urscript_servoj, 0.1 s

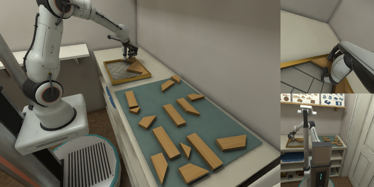R joints -34 24 96 13 29 -32, 593 428 872, -4 4 -100, 72 69 0, 21, tips 24 37 155, 24 96 157, 9 64 89, -15 60 80, -31 59 73. Torso joints 404. Base. Camera 269 -590 1326, 31 73 -61, 92 -40 0
servoj([-0.5900, 0.4157, 1.6754, 0.2269, 0.5114, -0.5578])
rq_move(215)
set_thumb([0.024, 0.037, 0.155])
set_index([0.024, 0.096, 0.157])
set_middle([0.009, 0.064, 0.089])
set_ring([-0.015, 0.060, 0.080])
set_little([-0.031, 0.059, 0.073])
set_torso([0.404])
set_base([0.000, 0.000, 0.0000])

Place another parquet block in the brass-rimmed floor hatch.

servoj([-0.5899, 0.4235, 1.6689, 0.2303, 0.5073, -0.5600])
rq_move(243)
set_thumb([0.025, 0.052, 0.150])
set_index([0.026, 0.082, 0.151])
set_ring([-0.015, 0.061, 0.080])
set_little([-0.030, 0.059, 0.073])
set_base([0.000, 0.000, -0.0002])
